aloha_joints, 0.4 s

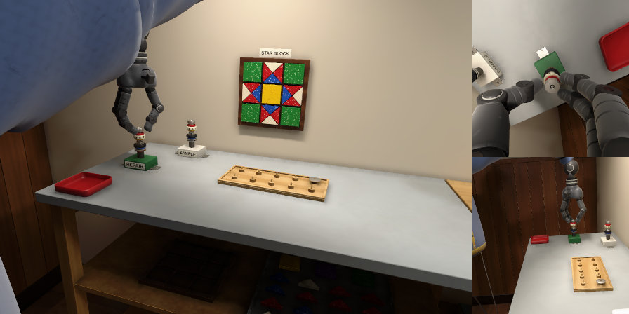R joints 115 -10 -98 87 -78 25 18, 625 333 126, 0 1 -100, -98 18 0, 26, tips 0 -25 176, 15 24 178, -15 23 178. Torso joints 464. Camera 105 -457 331, 74 60 -31, 64 -77 3
[2.012, -0.180, -1.713, 1.511, -1.366, 0.445, 0.316, 0.17, 0.000, -0.025, 0.176, 0.015, 0.024, 0.178, -0.015, 0.023, 0.178, 0.464]

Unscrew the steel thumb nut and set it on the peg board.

[1.989, -0.178, -1.686, 1.506, -1.404, 0.424, 1.057, 0.18, 0.000, -0.025, 0.176, 0.015, 0.024, 0.178, -0.015, 0.024, 0.178, 0.464]
